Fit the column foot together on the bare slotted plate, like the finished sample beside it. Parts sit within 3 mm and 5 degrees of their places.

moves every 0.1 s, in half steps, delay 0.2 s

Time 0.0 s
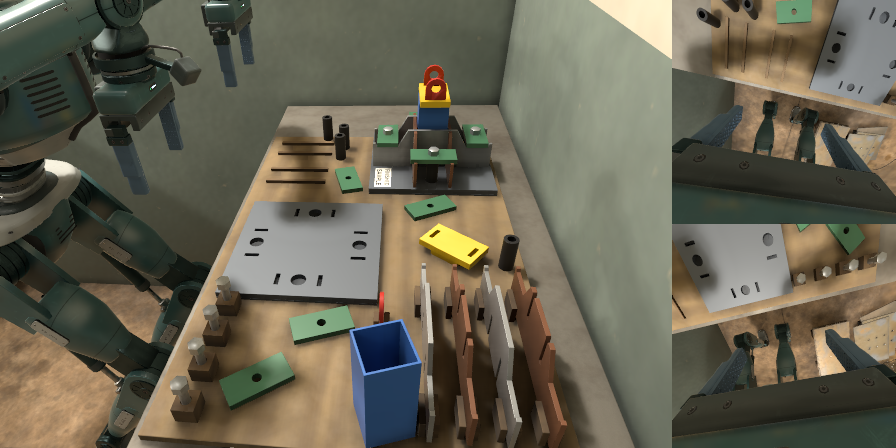C537 R436578395500600500488500401110e395535332 L453571468499600500488500401110e435528540

hold
B500499503
B501498511
B502495522
B504493533
B505491543
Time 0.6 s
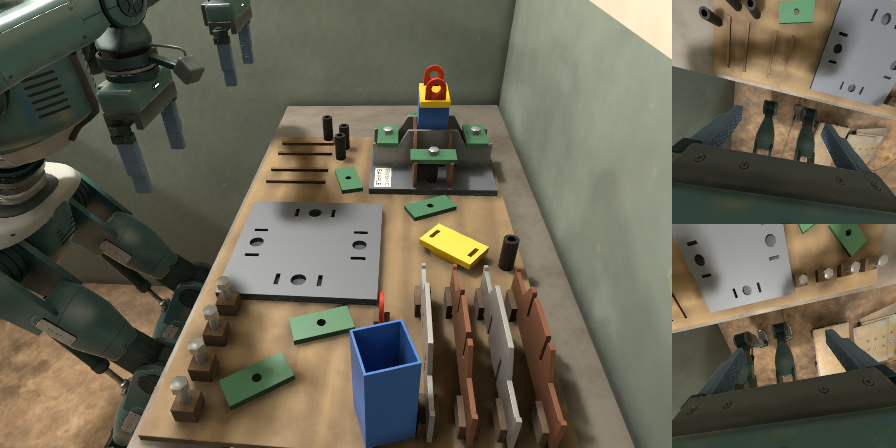C537 R437578396500600500491501400110e397535332 L452571469499600501491500400110e434528541

B506489552
B506487560
B507485567
B508484572
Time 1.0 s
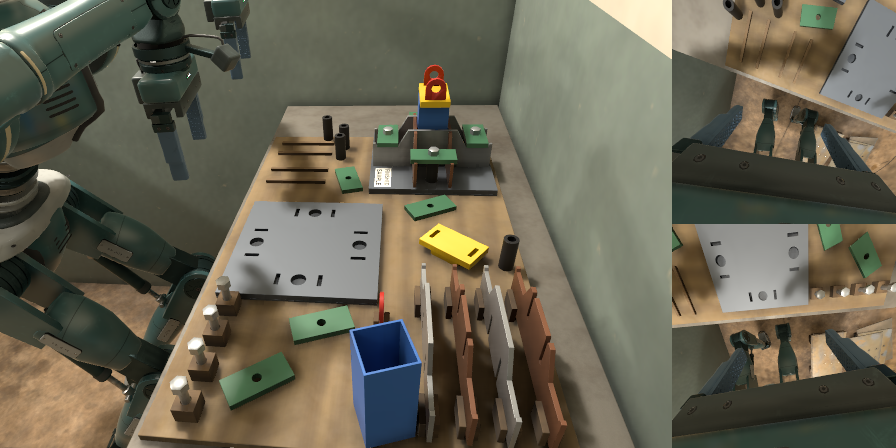C537 R448578406500600500507500400110e419535337 L451571480499600500507500400110e420528548

B509484576
B509484579
B509483580
B509483580
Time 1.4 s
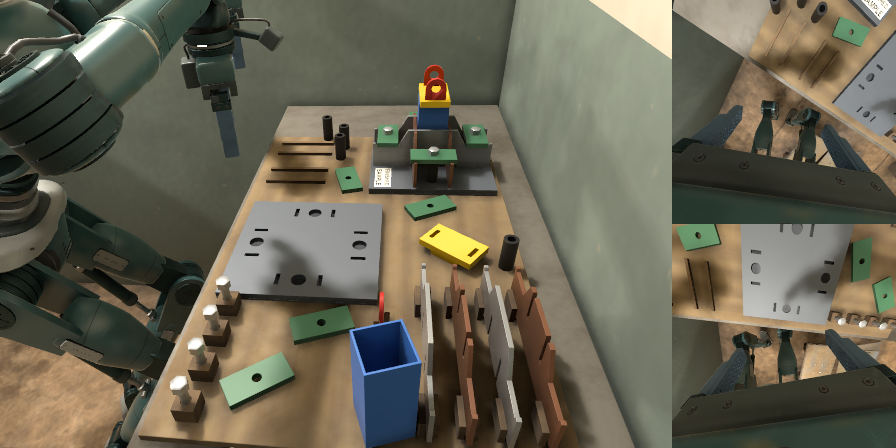C537 R459578422500600500529500404110e447535348 L446571495499600500529500404110e400528555

B509484578
B508484574
B508485568
B507487562
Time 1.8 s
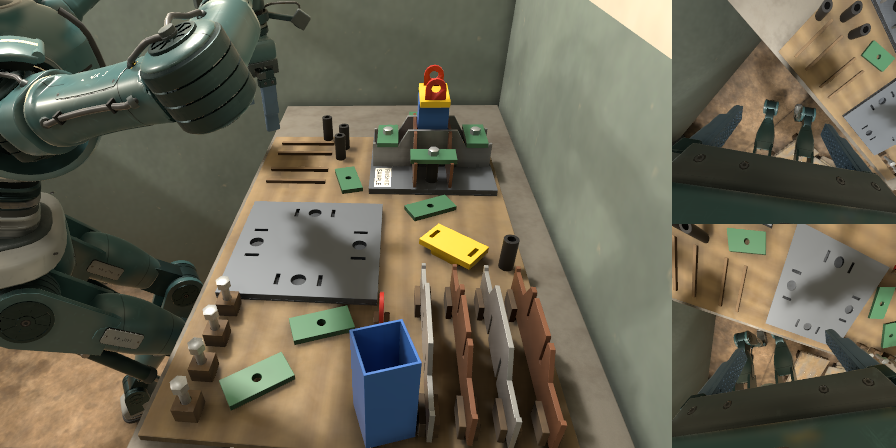C537 R467578438500600500548500412110e467535362 L438571507499600500548500412110e384528556

B506489555
B505490546
B504492536
B502494525
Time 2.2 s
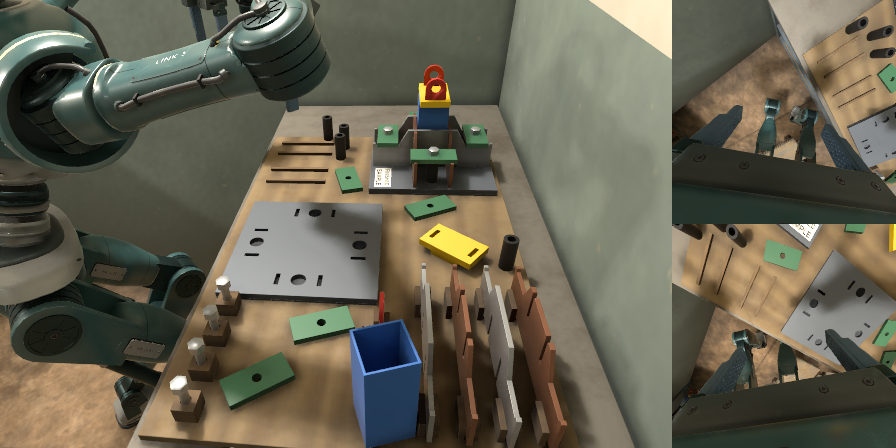C537 R470578455500600500564500423110e487535383 L429571518499600500564500423110e364528554

B501497515
hold
hold
hold
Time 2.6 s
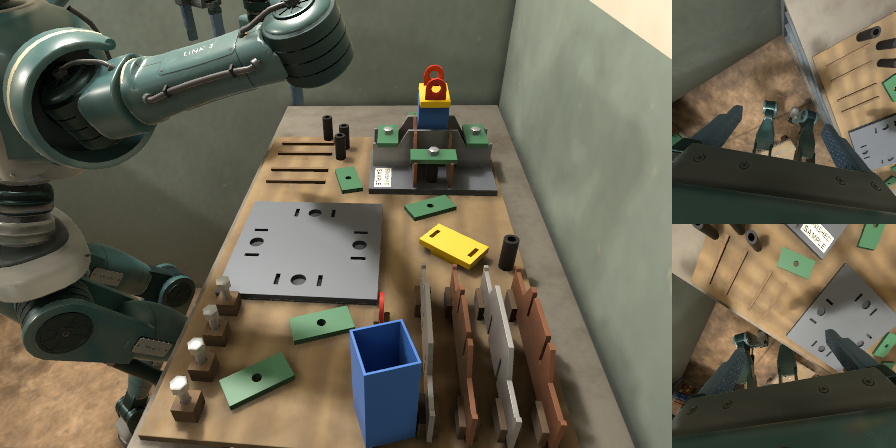C537 R470578460500600500568500427110e492535388 L426571520499600500568500427110e359528553

hold
hold
R506500491500506500500
R515502474500516500460
R533504444500536500460
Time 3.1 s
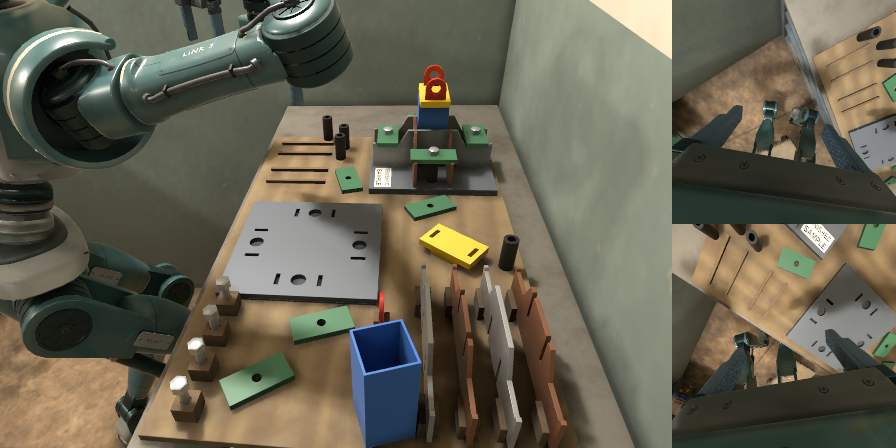C537 R470578459500600500568500426110e491535387 L426571520499600500568500427110e359528553

R552508415500554500460
R565512394500568500460
R570516385500574500460
R571522383500576500460
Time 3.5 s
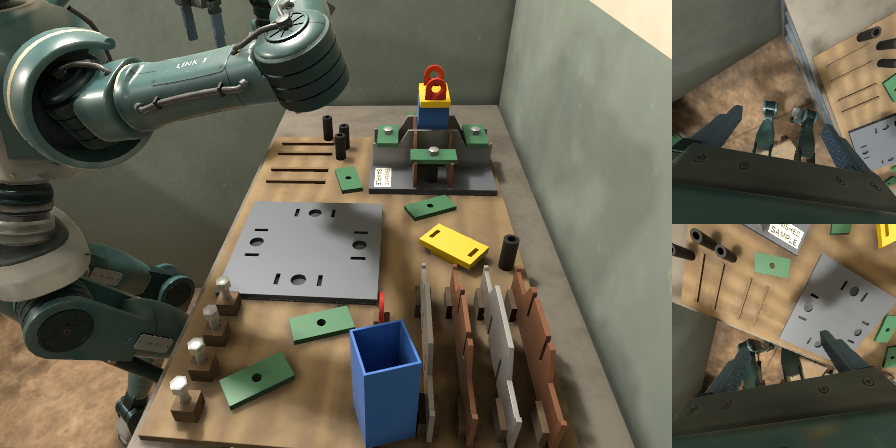C537 R479579445500600501542501409088e487541369 L426571520499600500568500427110e359528553

R571526383498576500460
R571528383498576500460
R571530383498574500468
R574532384500574498500
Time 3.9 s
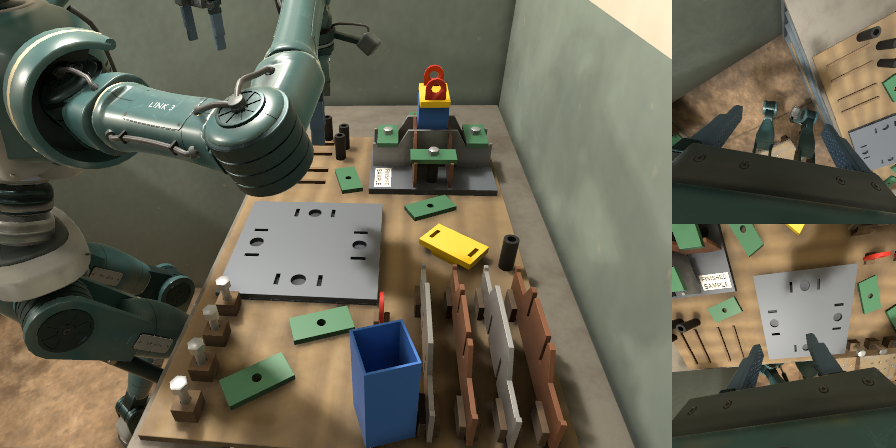C537 R494584420499600501487501401052e475552348 L426571520499600500568500427110e359528553

R574532384500576498500e448534456
R574532384500576500500e456528466
R574532384498576500500e466522476
R575530382498576498500e476514485
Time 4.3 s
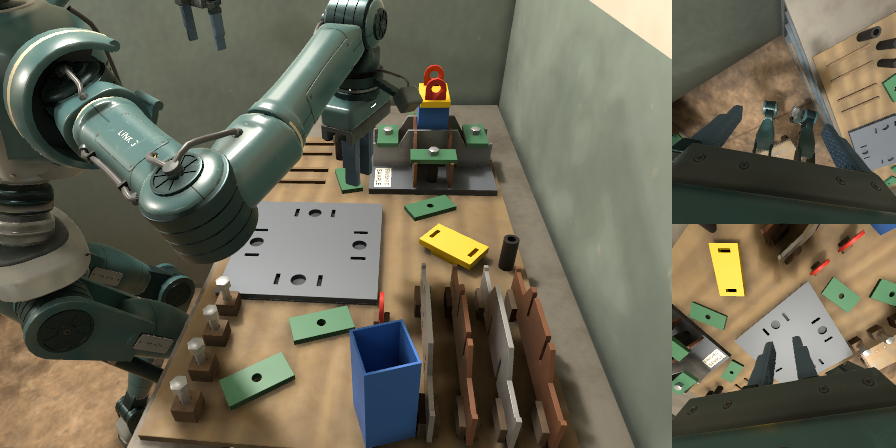C537 R509591395500600501436501423024e463559337 L426571520499600500568500427110e359528553

R575530384500576498500
R575526384500576498500
R572522389500572500500
R560516407500560498500
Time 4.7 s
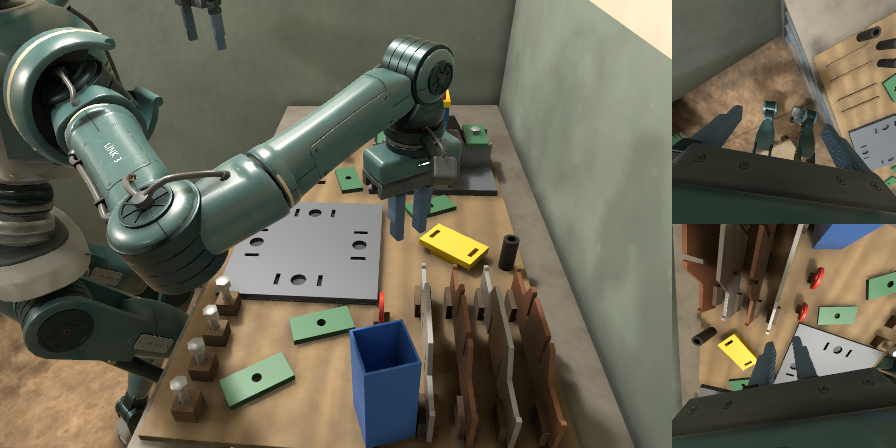C537 R524598369500600501405500470024e460561335 L426571520499600500568500427110e359528553

R547512433498544498500
R529508463498526498500
R514506489
R504512499
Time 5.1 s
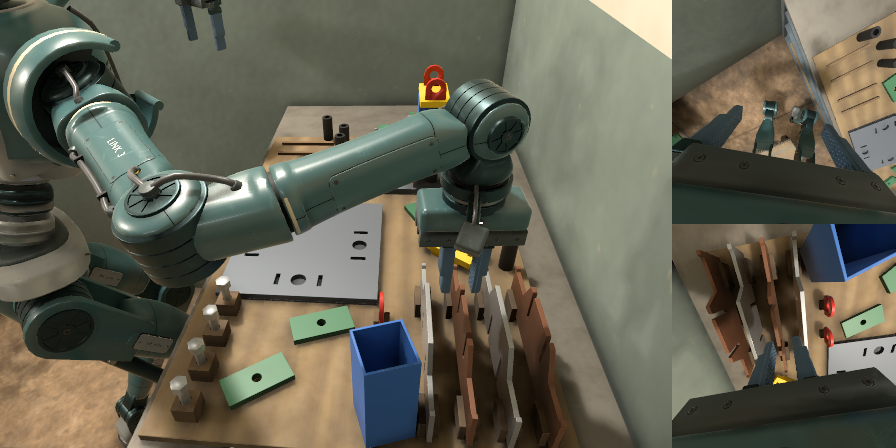C537 R535601351500600500400500510024e463559336 L426571520499600500568500427110e359528553

R502520500e498510500
R502516500
hold
hold
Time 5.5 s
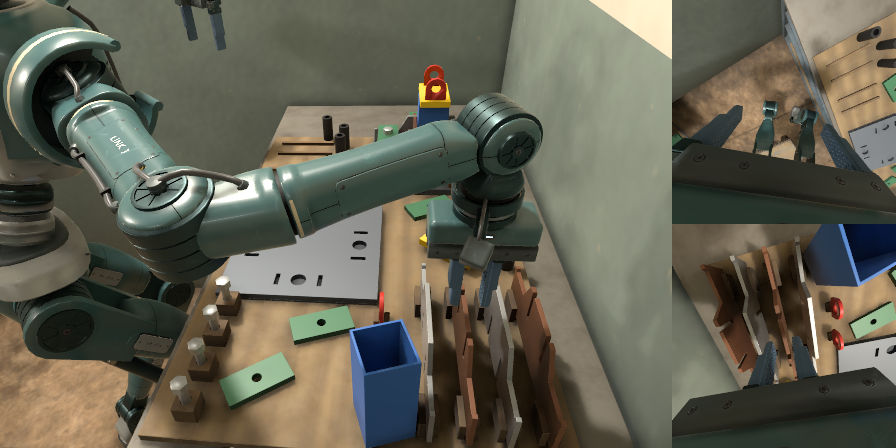C537 R536604350500600500401500511024e462560336 L426571520499600500568500427110e359528553

hold
R498512500498500500500
R498528498498500498500
R500548498498500498500
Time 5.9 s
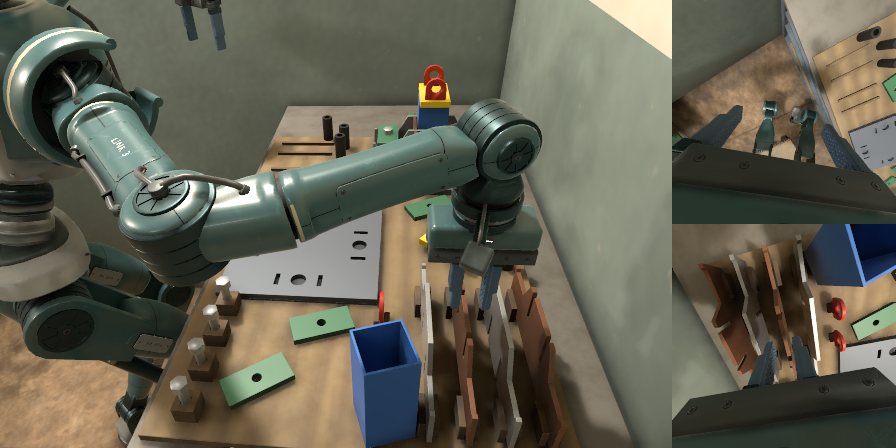C537 R536605350501600499401501511024e462560336 L426571520499600500568500427110e359528553

R500560500
R500552500
R500534500
R500516500
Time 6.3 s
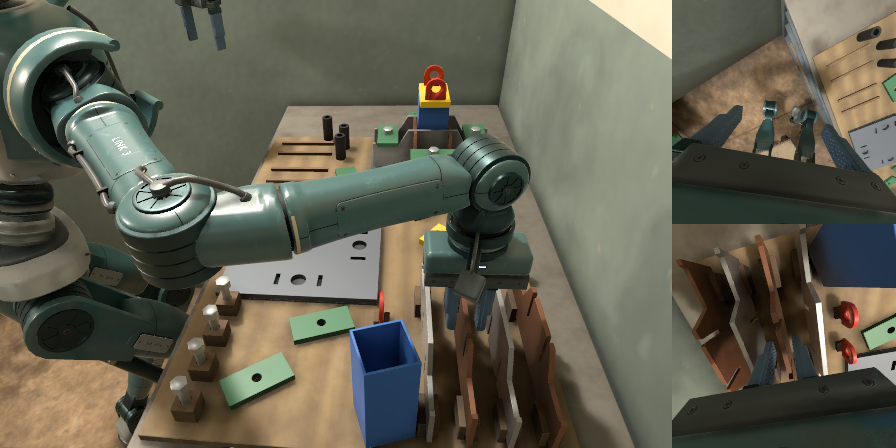C537 R536615350501600498401501511024e461560336 L426571520499600500568500427110e359528553

hold
hold
R500500500500500500476
hold
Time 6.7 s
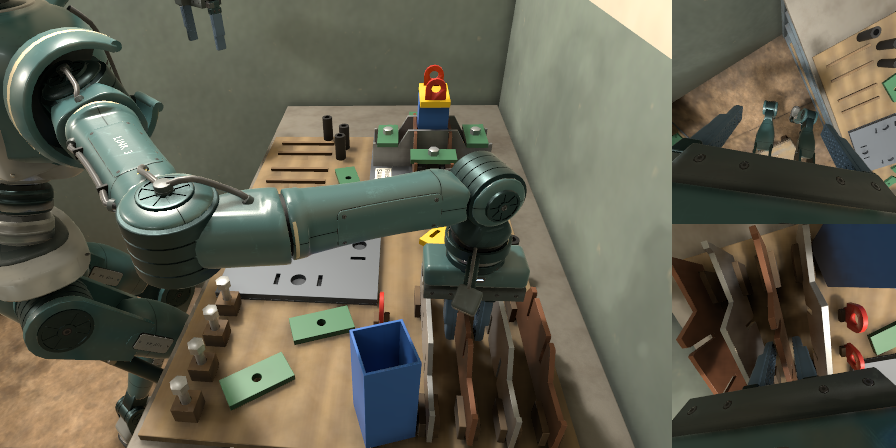C537 R536619350501600498401501511024e461560336 L426571520499600500568500427110e359528553

R500502500
hold
hold
hold
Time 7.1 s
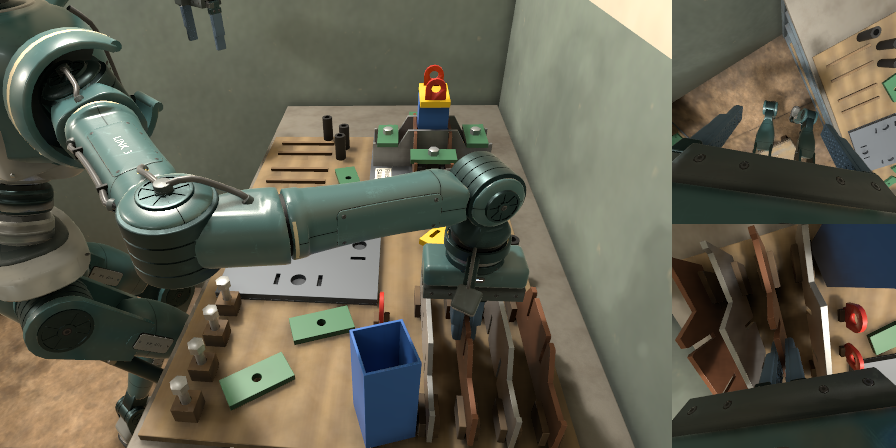C537 R535619350501600498401501511006e461560336 L426571520499600500568500427110e359528553

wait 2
R500484500
R500462500
R499426506
R496392517
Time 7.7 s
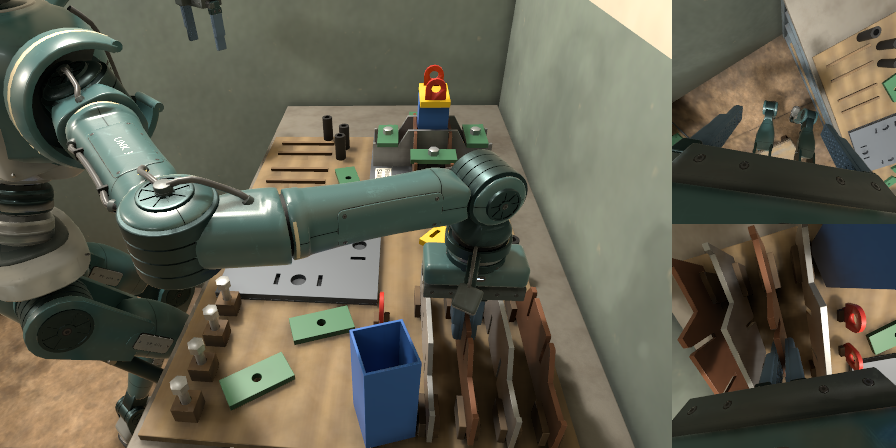C537 R536616349501600498401501511006e461560336 L426571519499600500568501427110e359528553

R488382552e515496511
R479392584e522496516
R466422611
R452456623
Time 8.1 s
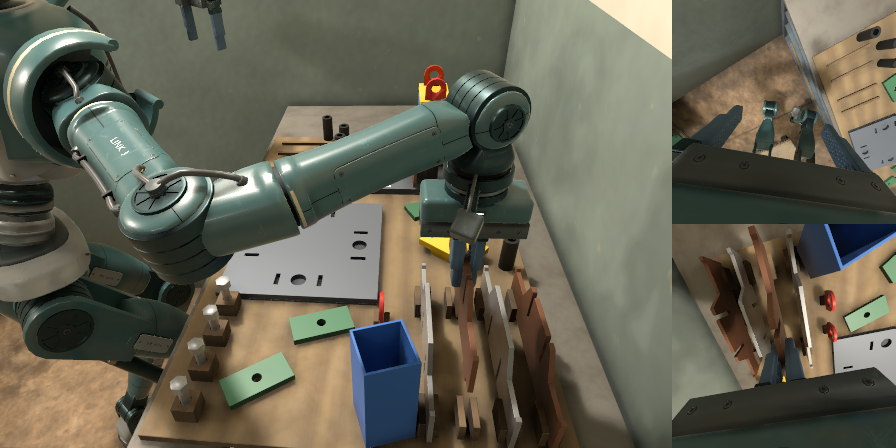C537 R533594359501600498401501511006e464559337 L426571520499600500568501427110e359528553

R438480624
R429492617
R419494607
R409496599
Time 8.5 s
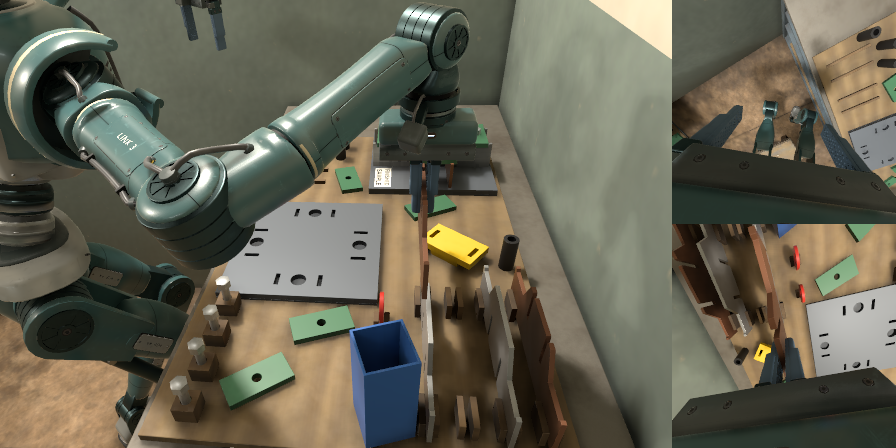C537 R522589385501600498401502511006e467557339 L426571520499600500568501427110e359528553

R397498591
R391506583
R405534563
R428564544e498510498 Le502500500
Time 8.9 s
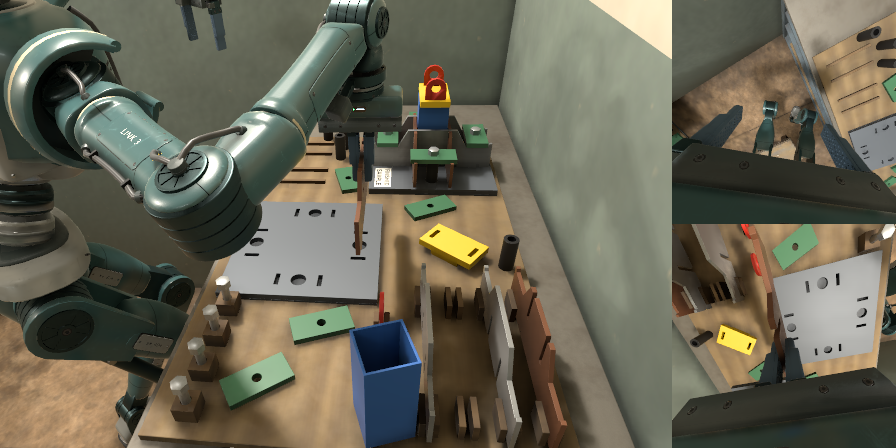C537 R501590405501600499401502511006e468556341 L426571520499600500568500427110e359528553

R458586523
R484586510502502502500
R496568501
R498542500
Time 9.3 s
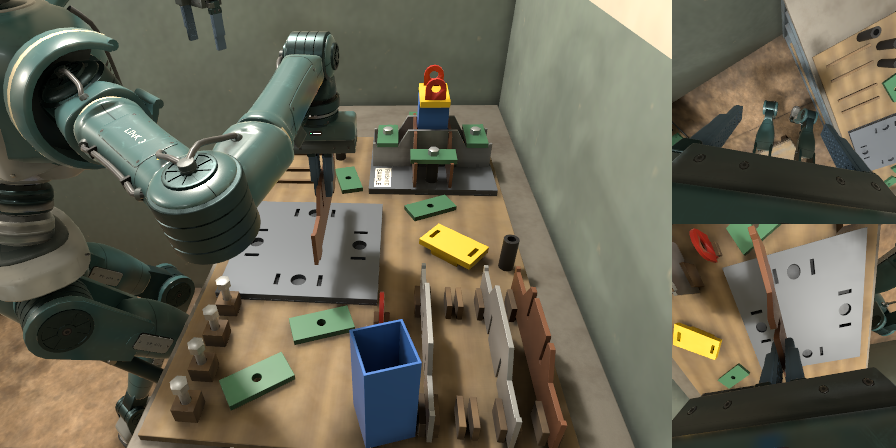C537 R491605411501600499401501511006e468557340 L426571520499600500568500427110e359528553

R500518500
R498504500
hold
hold
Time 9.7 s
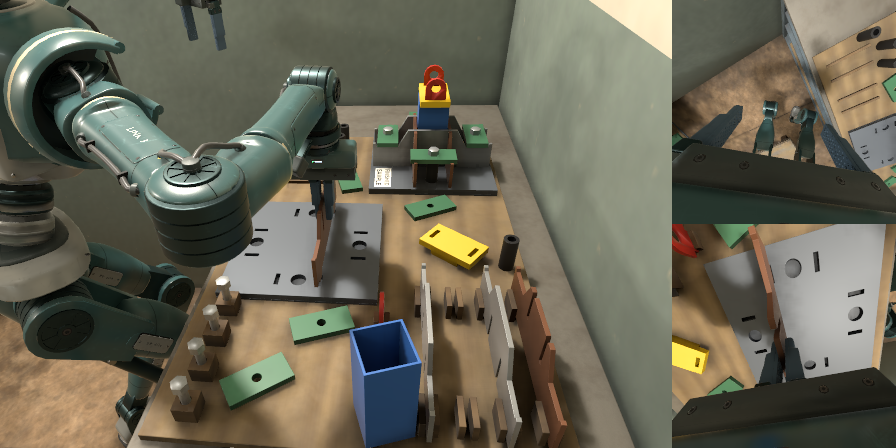C537 R491614411501600500401501512006e467558340 L426571520499600500568500427110e359528553

R500496500
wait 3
R500496502
R500498502
R500504502
R498510500
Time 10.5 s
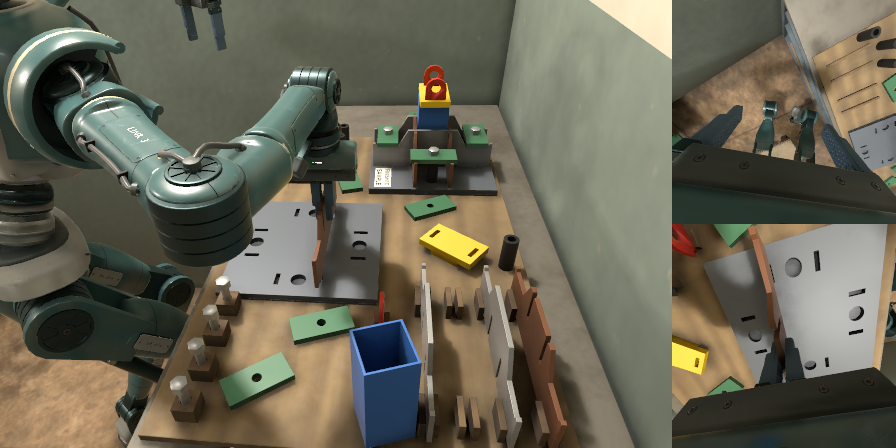C537 R491614411501600500401501512006e467558340 L426571520499600500568500427110e359528553

R498510500
R498510500
R498512500
R500514500
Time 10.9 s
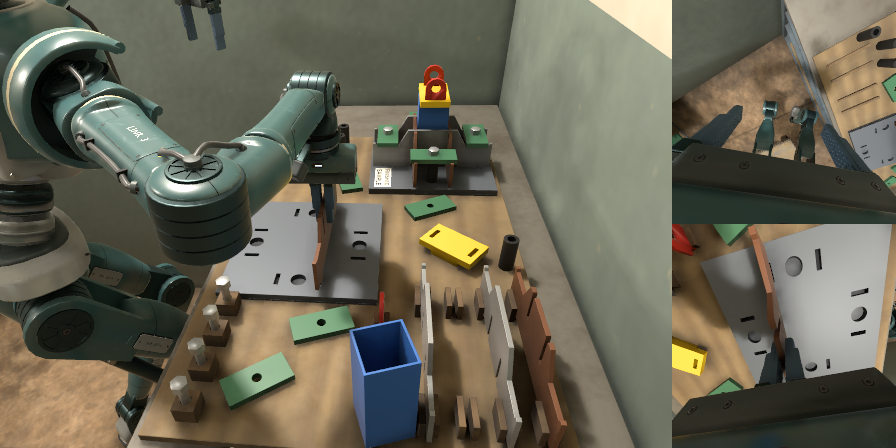C537 R491615411501600500401501512006e467557340 L426571520499600500568500427110e359528553

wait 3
R498504500500500502500
R498494500
R498496500
R498500502
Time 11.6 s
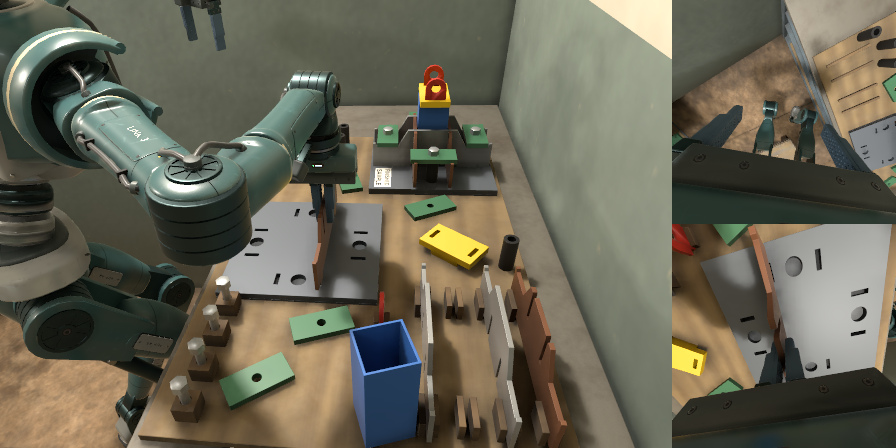C537 R491615411501600500401501512006e467558340 L426571520499600500568500427110e359528553

R498502502
R500504502
R500504502
R500502502
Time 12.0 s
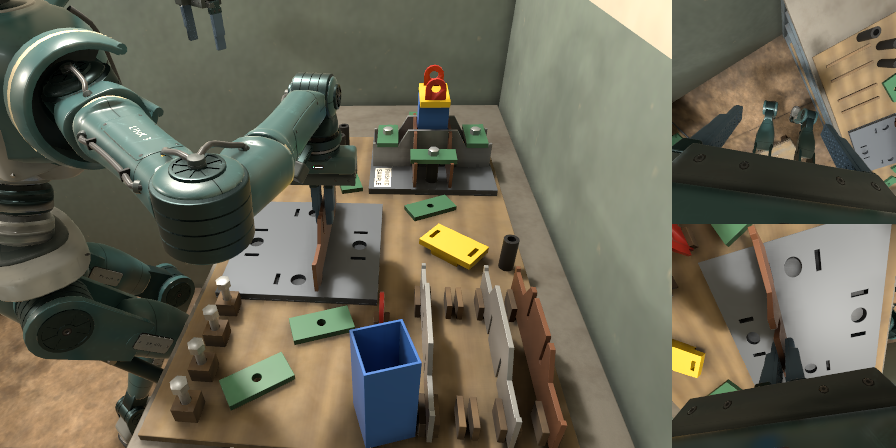C537 R491616411500600499401500512006e467557340 L426571520499600500568500427110e359528553

hold
hold
R500500502502500500514
hold
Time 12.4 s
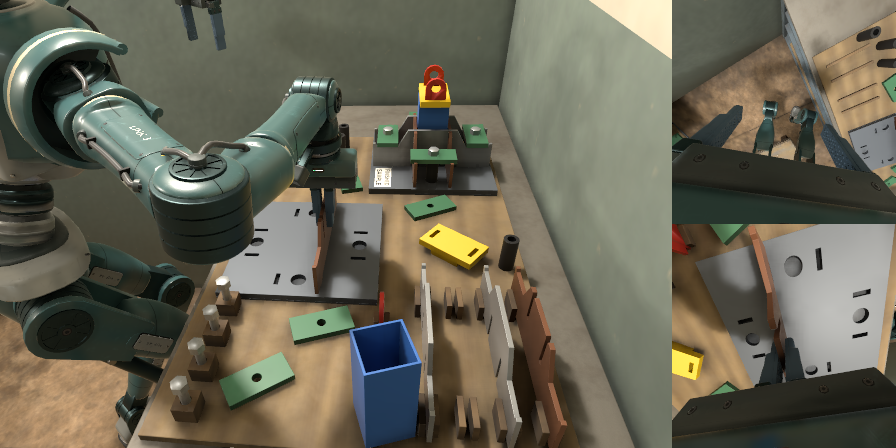C537 R491617411500600499401500512006e467557340 L426571520499600500568500427110e359528553

hold
R500502498
hold
hold
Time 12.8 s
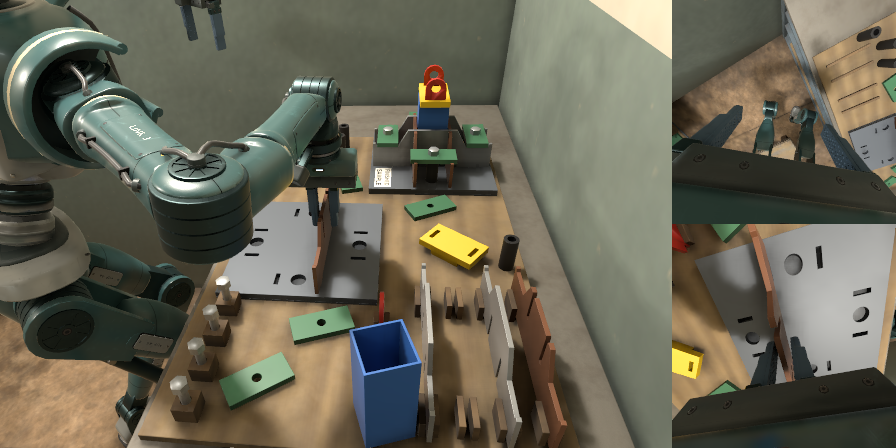C537 R491617411500600500401500512020e467557340 L426571520499600500568500427110e359528553

hold
R500484500
R500464500
R505436495
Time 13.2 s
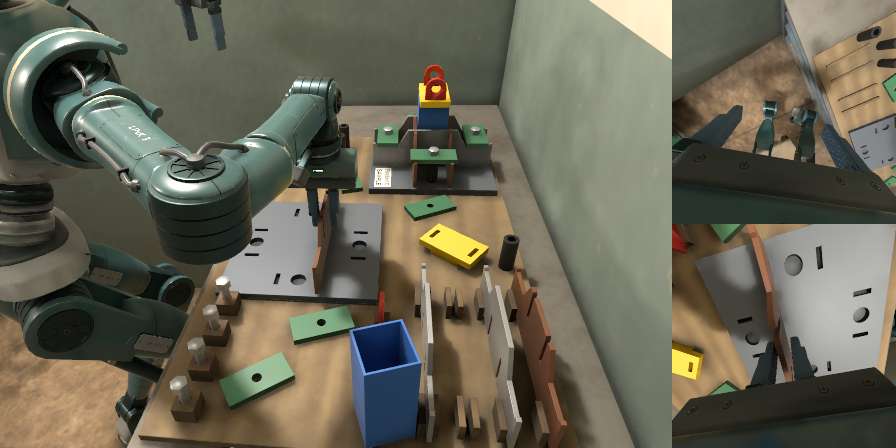C537 R491616411500600500401500512020e467557340 L426571520499600500568500427110e359528553

R513422485498500500504
R537442463496500501500
R563472440494500501500
R583492421492500502500e486510491
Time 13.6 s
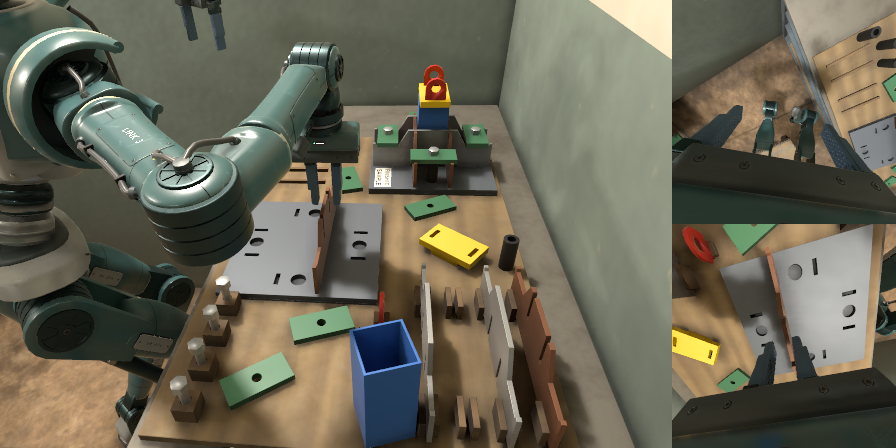C537 R493604409501600500401501512024e467557340 L426571520499600500568500427110e359528553

R596498412492500500500e493508495
R599500409492500500500e500506502
R599500407492500500500
R599500407492498500500
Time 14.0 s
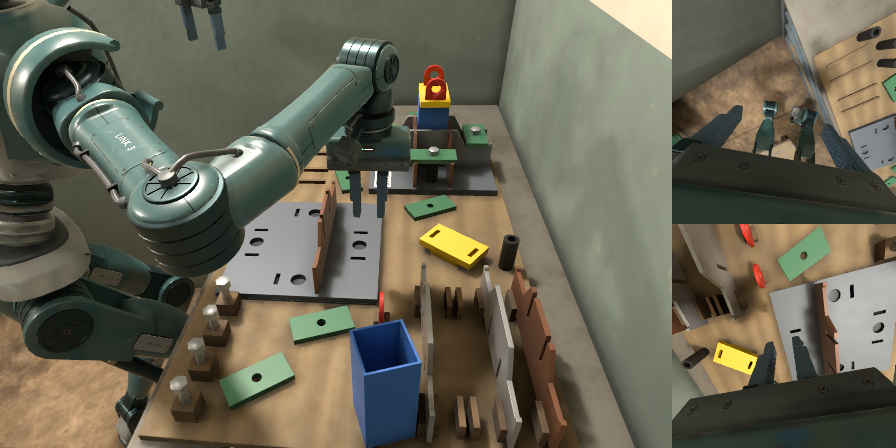C537 R514602389499600494401500512024e464559338 L426571520499600500568500427110e359528553

R601500407492498500500
R601502407492500500500
R601502409491500498500
R596500412491500498500
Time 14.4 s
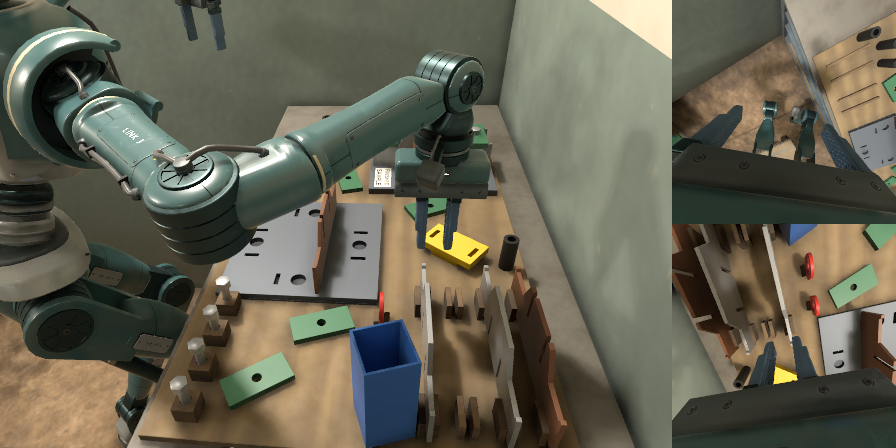C537 R535602369498599488401500512024e469556342 L426571520499600500568500427110e359528553

R591500417491498498500
R579502430492498500500
R564502445494500499500
R540502467
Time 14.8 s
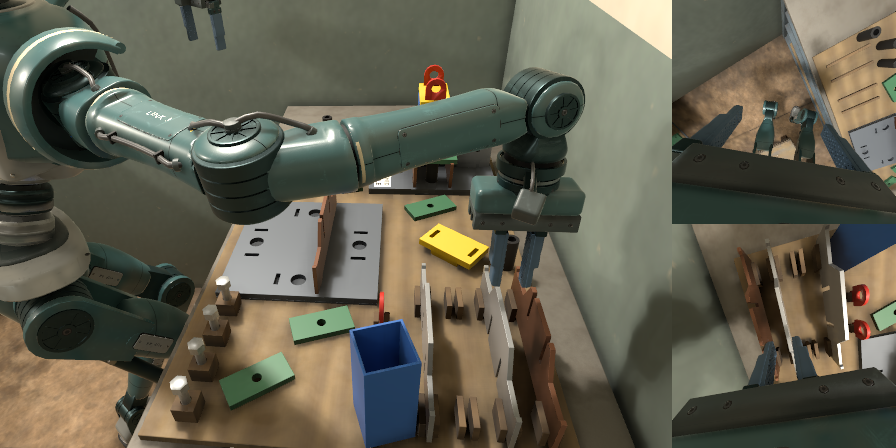C537 R551601353498599484401500511024e476553349 L426571520499600500568500427110e359528553

R517502486
R505510497
R502520500
R502518500
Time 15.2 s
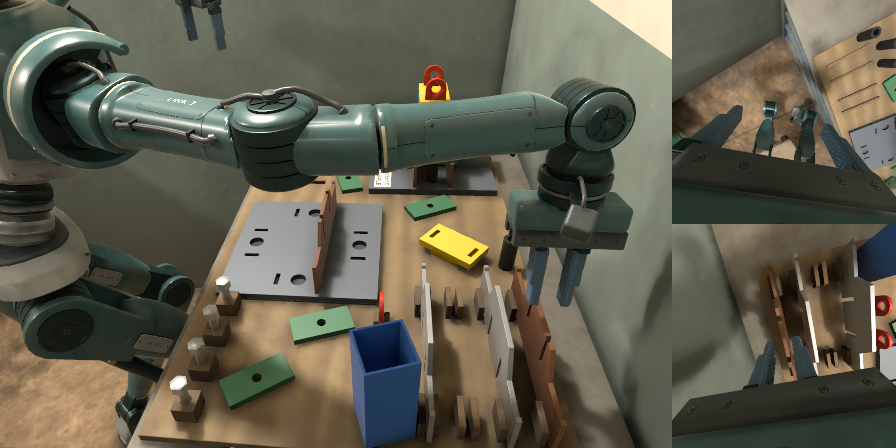C537 R558602347498598482401500511024e484551359 L426571520499600500568500427110e359528553

hold
hold
R500512500498500498500
R500528500
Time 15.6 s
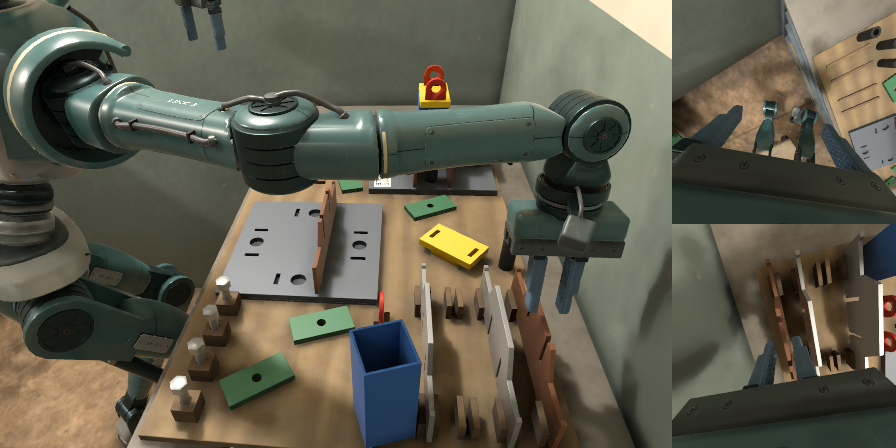C537 R558604347498598481401501511024e484552359 L426571520499600500568500427110e359528553

R500548498
R500560500
R500554500
R500536500
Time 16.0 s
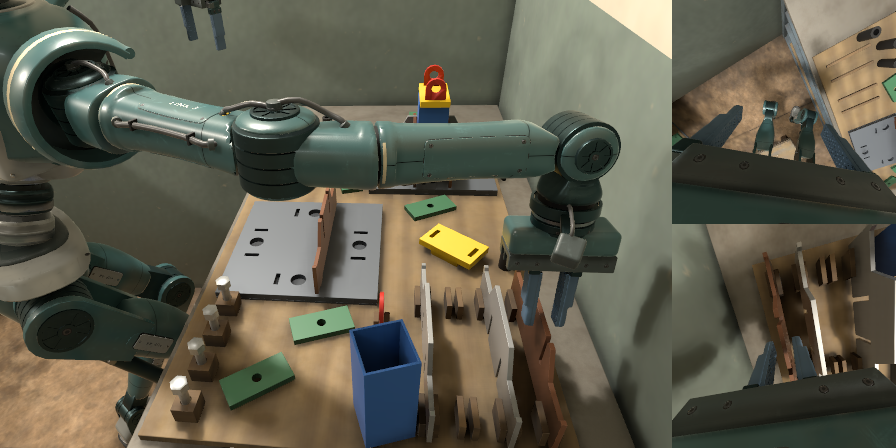C537 R558612347499598480401501511024e483554359 L426571520499600500568500427110e359528553

R500516500
hold
hold
R500500502500500500476
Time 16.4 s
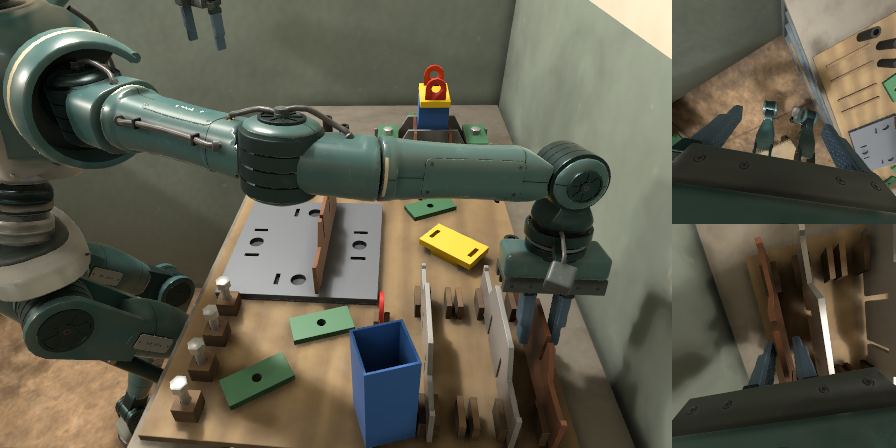C537 R558619347499598480401501511024e484556359 L426571520499600500568500427110e359528553

hold
hold
hold
hold
